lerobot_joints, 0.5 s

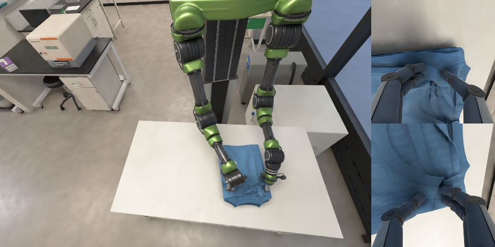R joints -14 25 59 15 -109 29, 571 -80 888, 19 -2 -98, 95 -23 18, 30, tips 0 -24 146, 12 24 146, -12 23 147. L joints -10 8 80 7 -43 168, 599 124 888, 10 -1 -100, 95 -30 10, 29, tips 0 23 145, 12 -24 146, -12 -23 147. Torso joints 775. Base. Camera 804 -296 1960, -56 1 -83, 13 99 -8
{"right_j1.pos": -14.1, "right_j2.pos": 25.3, "right_j3.pos": 58.7, "right_j4.pos": 15.0, "right_j5.pos": -109.2, "right_j6.pos": 29.0, "right_grip.pos": 24, "right_thumb_x.pos": 0.0, "right_thumb_y.pos": -23.8, "right_thumb_z.pos": 145.6, "right_index_x.pos": 11.5, "right_index_y.pos": 23.6, "right_index_z.pos": 146.2, "right_middle_x.pos": -11.5, "right_middle_y.pos": 22.6, "right_middle_z.pos": 146.8, "left_j1.pos": -9.6, "left_j2.pos": 8.5, "left_j3.pos": 79.9, "left_j4.pos": 7.4, "left_j5.pos": -43.0, "left_j6.pos": 168.4, "left_grip.pos": 23, "left_thumb_x.pos": 0.0, "left_thumb_y.pos": 23.1, "left_thumb_z.pos": 145.4, "left_index_x.pos": 11.5, "left_index_y.pos": -23.6, "left_index_z.pos": 146.3, "left_middle_x.pos": -11.5, "left_middle_y.pos": -23.3, "left_middle_z.pos": 146.7, "t1.pos": 775.4, "forward.pos": 0.0, "left.pos": 0.0, "turn_left.pos": 0.0}

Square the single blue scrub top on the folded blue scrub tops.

{"right_j1.pos": -14.0, "right_j2.pos": 26.3, "right_j3.pos": 56.9, "right_j4.pos": 14.8, "right_j5.pos": -108.4, "right_j6.pos": 28.7, "right_grip.pos": 10, "right_thumb_x.pos": 0.0, "right_thumb_y.pos": -14.7, "right_thumb_z.pos": 145.5, "right_index_x.pos": 11.5, "right_index_y.pos": 14.2, "right_index_z.pos": 147.0, "right_middle_x.pos": -11.5, "right_middle_y.pos": 13.5, "right_middle_z.pos": 146.8, "left_j1.pos": -9.5, "left_j2.pos": 9.5, "left_j3.pos": 78.6, "left_j4.pos": 7.5, "left_j5.pos": -42.7, "left_j6.pos": 168.2, "left_grip.pos": 10, "left_thumb_x.pos": 0.0, "left_thumb_y.pos": 14.9, "left_thumb_z.pos": 145.7, "left_index_x.pos": 11.5, "left_index_y.pos": -16.4, "left_index_z.pos": 146.3, "left_middle_x.pos": -11.5, "left_middle_y.pos": -14.1, "left_middle_z.pos": 146.9, "t1.pos": 775.3, "forward.pos": 0.1, "left.pos": 0.0, "turn_left.pos": 0.0}
